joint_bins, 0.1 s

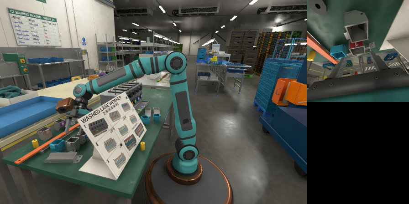R joints -79 7 106 39 64 -95, 61 685 100, -53 23 -82, -39 -92 0, 72. Base. Camera -708 437 531, 91 -23 -34, -24 -97 2

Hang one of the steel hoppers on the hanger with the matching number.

127 129 129 129 126 128 167 128 128 128
